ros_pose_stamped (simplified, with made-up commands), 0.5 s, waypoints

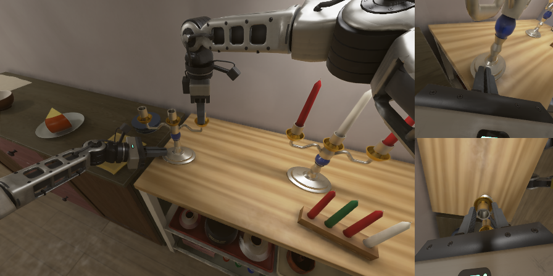R 539 -23 193, 0 0 -100, -100 6 0, 36. L 554 118 29, 31 -86 -40, -94 -34 0, 3. Base. Head -5 43. Camera 122 -7 484, 73 -6 -68, -8 -100 0
right_pose: {position: {x: 0.5389, y: -0.0229, z: 0.1929}, orientation: {x: -0.685, y: 0.729, z: 0.000, w: 0.001}}
right_gripper: {position: 0.0359}
left_pose: {position: {x: 0.5541, y: 0.1185, z: 0.0295}, orientation: {x: 0.683, y: -0.480, z: 0.451, w: 0.315}}
left_gripper: {position: 0.0034}
base: {forward: 0.0000, left: 0.0000, turn_left: 0.000}
head: {pan: -0.083, tilt: 0.745}

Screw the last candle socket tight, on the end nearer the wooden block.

right_pose: {position: {x: 0.5400, y: -0.0233, z: 0.1915}, orientation: {x: -0.963, y: 0.270, z: 0.001, w: 0.001}}
left_pose: {position: {x: 0.5530, y: 0.1167, z: 0.0228}, orientation: {x: 0.686, y: -0.482, z: 0.445, w: 0.314}}
left_gripper: {position: 0.0067}
base: {forward: 0.0000, left: -0.0001, turn_left: 0.000}
